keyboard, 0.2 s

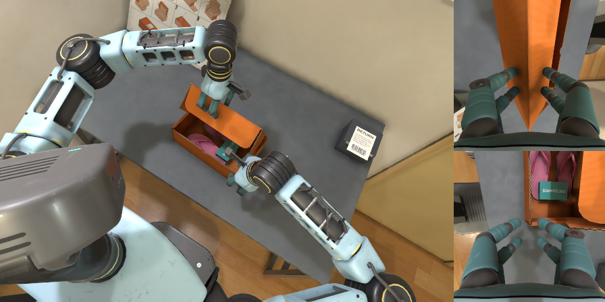R 111 663 252, -13 93 33, 57 -20 80, 24, tips 19 -20 131, 19 20 131, -19 20 131, -19 -20 131. L 33 590 431, 2 100 2, -59 3 -81, 36, tips 19 27 131, 19 -25 131, -19 -25 131, -19 27 131. Base. Camera 1564, 9 90 44, 99 -11 0

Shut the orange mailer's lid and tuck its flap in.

R> d48 r8 s15 i1 e1 l6 L> x1 ring 0 -1 0
